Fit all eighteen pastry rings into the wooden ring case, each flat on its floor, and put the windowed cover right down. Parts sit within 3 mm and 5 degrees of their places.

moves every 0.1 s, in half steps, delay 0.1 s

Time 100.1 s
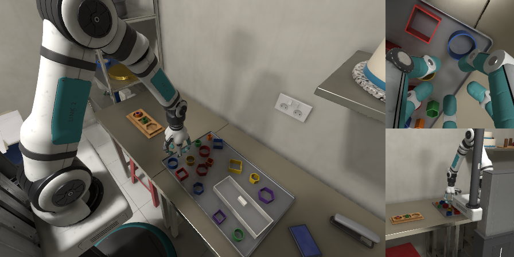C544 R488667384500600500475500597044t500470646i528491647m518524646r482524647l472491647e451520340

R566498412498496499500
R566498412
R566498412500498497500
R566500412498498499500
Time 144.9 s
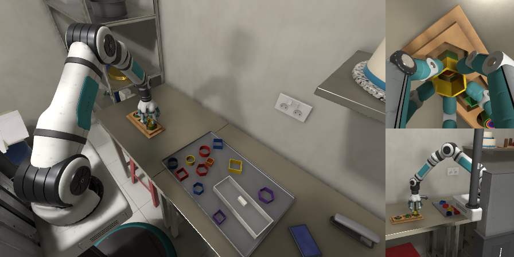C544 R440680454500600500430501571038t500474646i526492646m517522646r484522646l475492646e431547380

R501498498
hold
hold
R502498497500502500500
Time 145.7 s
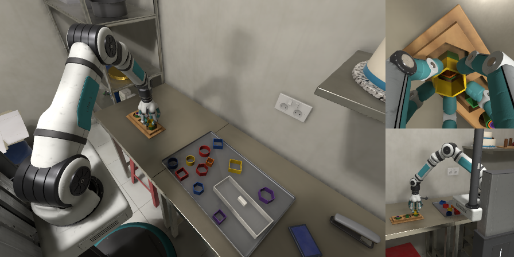C544 R440681454500600500431500573038t500474646i526492646m517522646r484522646l475492646e431548380

R500506497500502500500
R500508497
R500510497
R500508497
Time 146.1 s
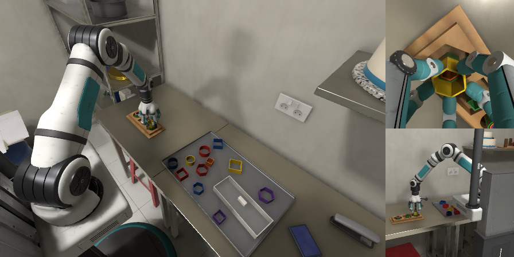C544 R440683454500600499432500573038t500474646i526492645m516523646r484522646l475492647e431549381

R500508497501502498500
R501508498
R500508497
R500508497
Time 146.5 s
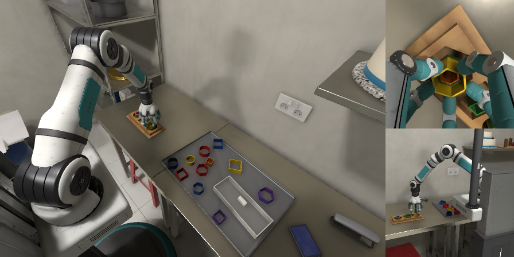C544 R440685454501600500433501574038t500474646i526492645m516523646r484522646l475492647e431550382

R500508497
R500508497i496501499m495494497r506496497l505502497
R500508497
R500506497
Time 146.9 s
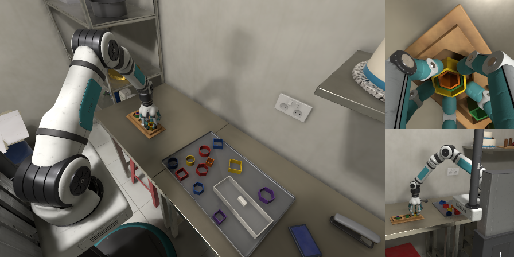C544 R440688454501600500433501574038t500474646i526492645m516522646r484522646l475492646e431552383

hold
R501500498
hold
hold
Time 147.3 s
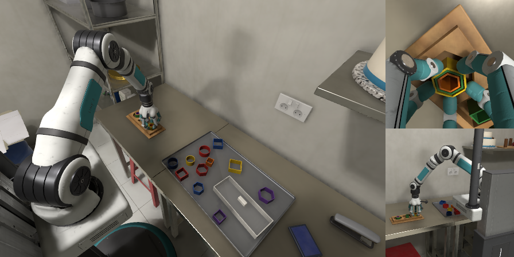C544 R441689454501600500433501574038t500474646i526492646m517522646r484522646l475492646e431552383

R500498497
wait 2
R501498496
hold
R501498496
hold
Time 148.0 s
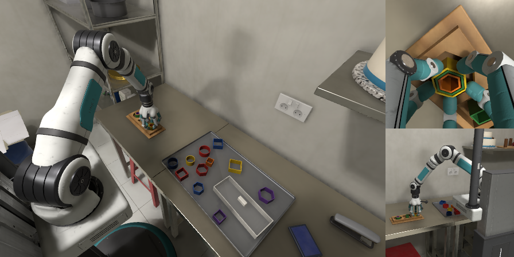C544 R441688454501600500433500574038t500474646i526492646m517522646r484522646l475492646e431552383

hold
Rt500502499i498501499m497497499r502497499l502501499
Rt500501500i499500500m500499500r500499500l501500500
Rt500499500i501500500m500501500r500501500l499500500
Rm500501500r500501500
Rt500499500i501499500m500501500l499500500
Rt500499500i502499500m501501500r500501500l499499500
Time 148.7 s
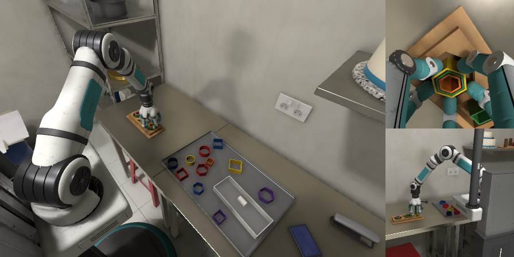C544 R441688454501600500433500574041t500472646i527491646m517524646r483523646l473492646e431552383

Rt500495500i505498500m503504500r497504500l495498500
Rt500492500i507498500m504506500r495507500l493498500
Rm503505500r496505500l494498500
Rt500493501i503499501
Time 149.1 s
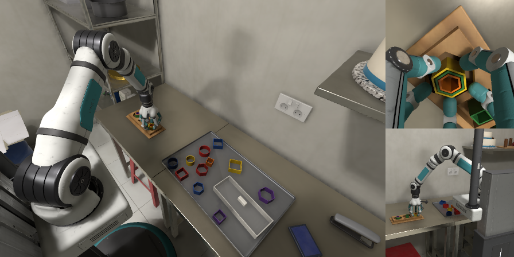C544 R441688454501600500433500574052t500466646i533489646m520528646r480528646l468490646e431552383

Rt500498501m502502501r498503501l498499501
Rt500499500m502502501
Ri501500500r499501500
Rr499501500
R500490497l499499500
R500474497r500499500
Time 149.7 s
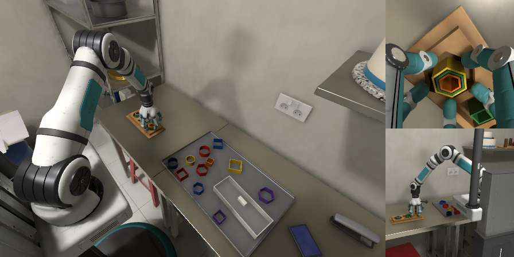C544 R441688454501600500433500574057t500463646i534489646m522530647r478530646l466489647e431552383

R503450492r500499500
R509426484m500499500
R521418468m499499500
R534426448
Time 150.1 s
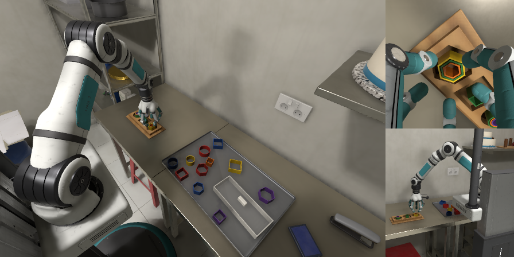C544 R443674451501600500433500574057t500463646i534489646m522530647r478529646l465488647e432542376

R549446429
R557470418499502502500
R559488415
R559496412
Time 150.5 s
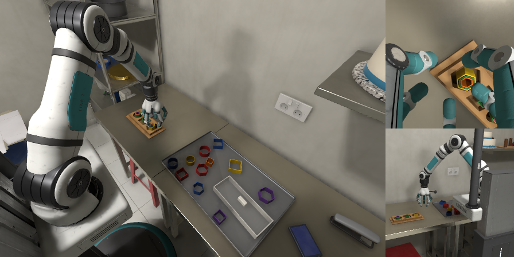C544 R454667434500600500433500574057t500463646i534489646m521529647r478529646l465488647e437531365

R559498412
R560498410
R560498410
R559498412
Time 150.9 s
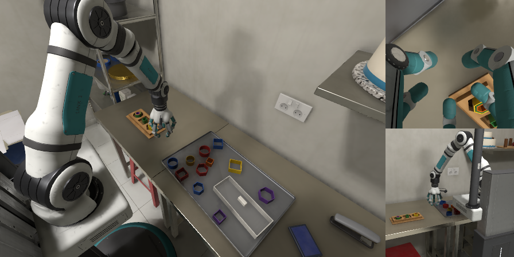C544 R467667415500600500433499574057t500463646i534489646m521529647r478529646l465488647e442525355

R559498412498502499500
R561498413
R561500413
R561498413
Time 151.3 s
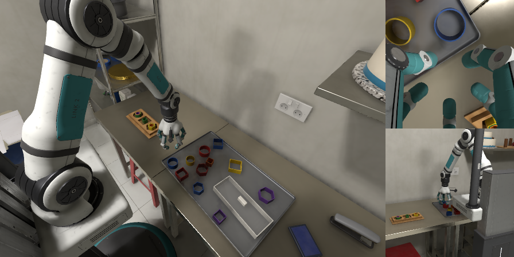C544 R480667397500600500434500575057t500463646i534489646m521529647r478529646l465488647e448522347

R560498410500502500500
R560498410
R559500412
R559498412
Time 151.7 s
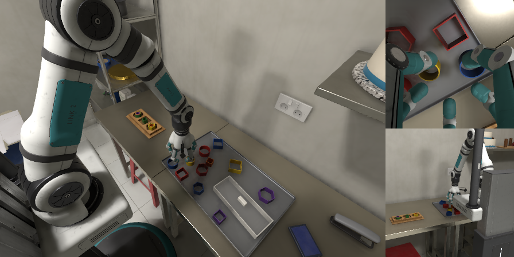C544 R493667378499600501434499576056t500463646i534489646m521529647r478529646l465488647e453520338

R558504413
R558516416500502497500
R551538426
R539558442
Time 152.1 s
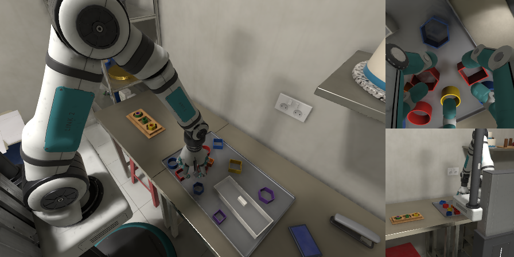C544 R505671360500600501435499576056t500463646i534489646m521529647r478529646l465488647e461521332

R525564464
R512552484
R502532494
R498514496
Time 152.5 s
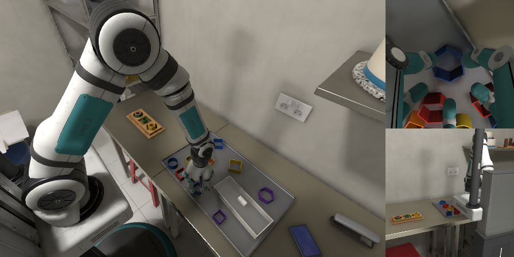C544 R509682356500600500435500576056t500463646i534489646m521529647r478529646l465488647e470528334

hold
hold
hold
hold
R500510500
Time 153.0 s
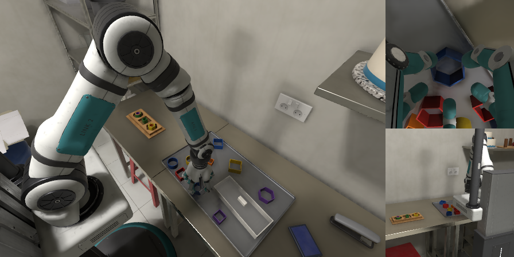C544 R509683355500600500435500576056t500463646i534489646m521529647r478529646l465488647e471528334

R501522498
R501528498
R501526498
R497516498
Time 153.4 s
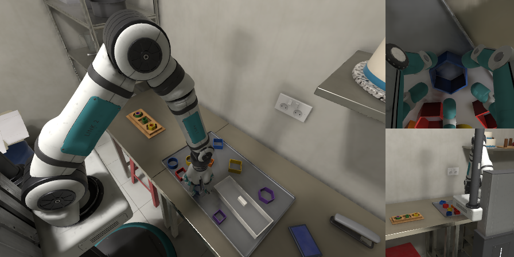C544 R509689355500600500435500576056t500463646i534489646m521529647r478529646l465488647e475532336

hold
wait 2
Rt500501500i499500500m499498500r501499500l502501500
Rt500504500i496501500m497496500r503497500l505502500
Rm497496500r503497500
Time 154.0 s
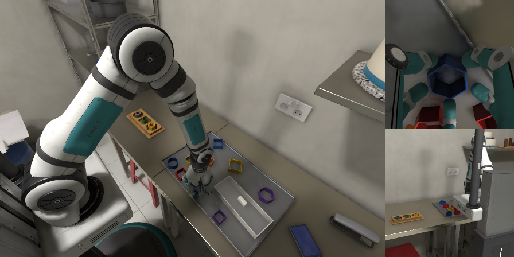C544 R509689355500600500435500576055t500464646i534489646m521528647r479529646l466489647e475532336

Rt500504500i496501500m497496500r503497500l505502500
Rt500501500i499501500m499498499r501499500l502501499
Rt500504498i495502498m496495497r503495498l506502497
R500496497t500504498i494502497m495493496r504494497l508503496
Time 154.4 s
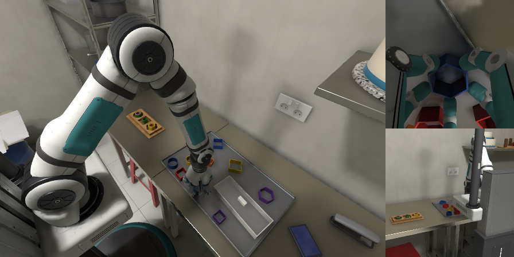C544 R509689355500600500435500576048t500468646i531490646m519525647r481526646l470490647e475532336

R500480497m495494497l507502497
R499458502
R493430510r503496499
R484412521i495502499l506503498
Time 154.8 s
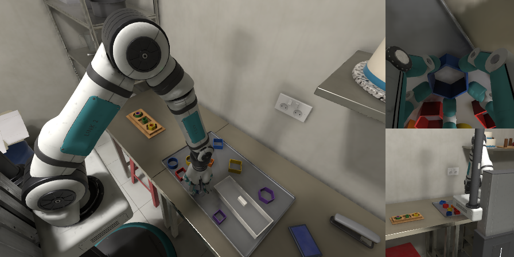C544 R509683356500600500435500576045t500469646i529490645m518524646r482525646l471490646e469527334

R468418543
R451438566499498502500
R440466583
R437486590
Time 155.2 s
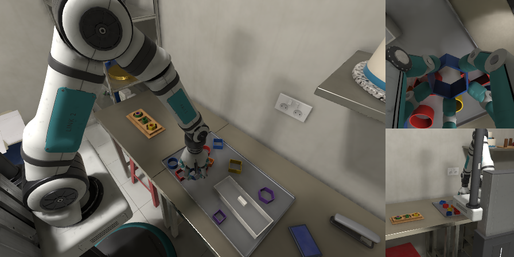C544 R501668367500600500434501576045t500469646i529490646m518524646r482525646l471490646e455519335

R436496592502498501500
R434498591r504496498
R434500588502498501500
R435500589
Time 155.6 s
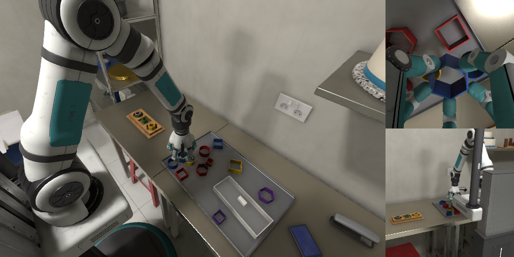C544 R487667387500600499434501575045t500469646i529490646m518524646r482525646l471490646e449521343

R434500591502498501500
R434500591502498501500
R434500591502498501500
R436498592502498501500
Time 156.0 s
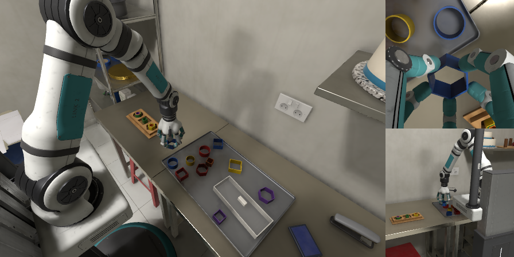C544 R473667407501600499433501574045t500469646i529490646m518524646r482525646l471490646e444524353

R437498590502498501500
R435498589502498501500
R435498589502498501500
R435500589502498501500
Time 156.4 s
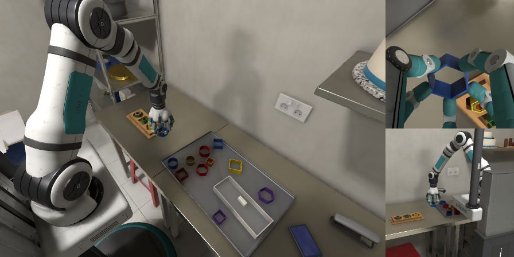C544 R459667427500600499432501573045t500469646i529490646m518524646r482525646l471490646e438530363

R435504589502498501500
R437512587502498501500
R445532576
R455552559502498501500
